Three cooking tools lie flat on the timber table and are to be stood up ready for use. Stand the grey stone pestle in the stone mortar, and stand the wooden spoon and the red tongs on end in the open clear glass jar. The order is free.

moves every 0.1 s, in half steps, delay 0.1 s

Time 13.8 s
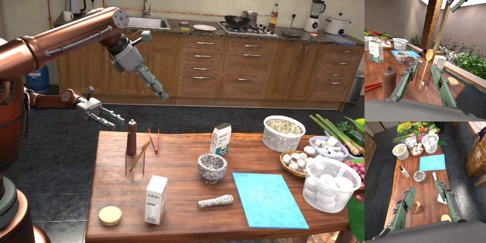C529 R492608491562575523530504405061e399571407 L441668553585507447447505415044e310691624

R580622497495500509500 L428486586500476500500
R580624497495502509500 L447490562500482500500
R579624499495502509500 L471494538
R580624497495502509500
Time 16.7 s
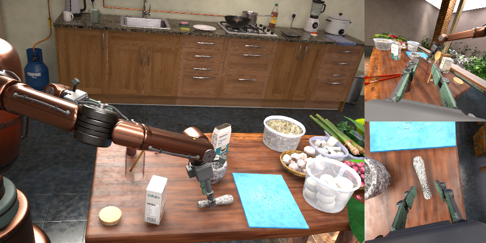C529 R542708490532594508528499404061e450614445 L430666565590507458458504410044e296696622

R504522501500500500460
R501510502500500500460
R500504500501500498460
R501500498501500498460
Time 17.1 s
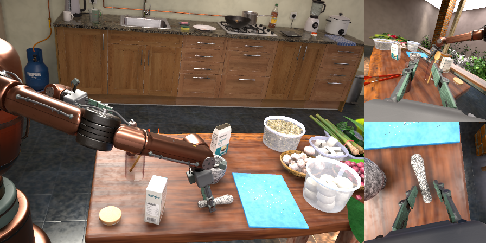C529 R543713491532594509528499404050e451618447 L430666565590507458458504410044e296696622

R499500498500500500460
R501500498500500500467
hold
R499500502
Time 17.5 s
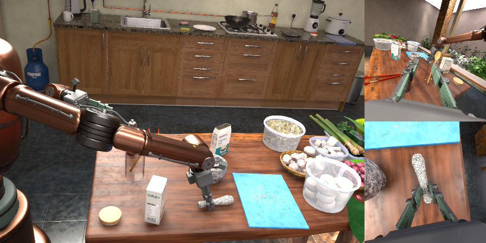C529 R543713490532594509528499404025e450618447 L430666565590507458458504410044e296696622

hold
hold
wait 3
R498500501
hold
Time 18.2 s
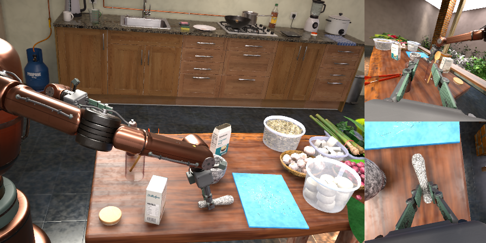C529 R543713491532594509528499404024e450618447 L430666565590507458458504410044e296696622

hold
R500500500
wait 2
R502494501498500506500
R502484501496500513500
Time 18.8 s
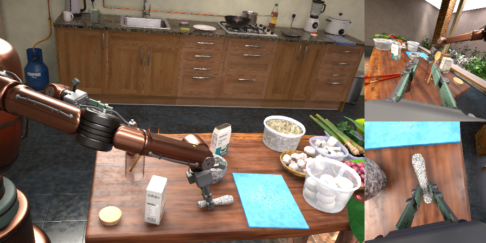C529 R543713491532594509528499404024e450618447 L430666565590507458458504410044e296696622

R504460501491498525500
R504436501487494532500
R505408504483482524500
R503390503479470517500
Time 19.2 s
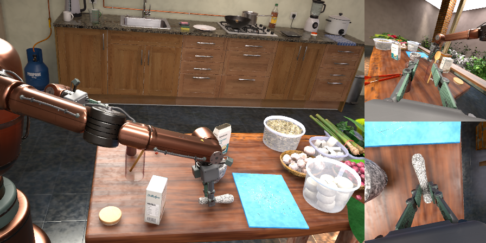C529 R543705491516599504531498405024e454618457 L431666565590507458458504410044e296696621

R502382501478460506500
R501382498479456502500
R501390498480456498500
R501398502480454498500
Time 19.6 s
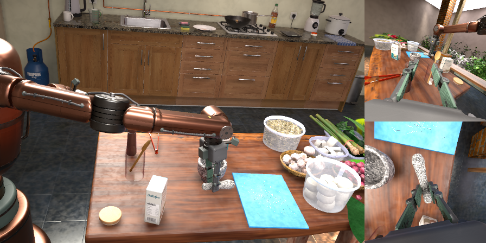C529 R544689491513599496550490414024e455612460 L431666565590507458458504410044e296696621

R502408507480454498500
R504414507480454498500
R503422511480454498500
R503430511480454497500
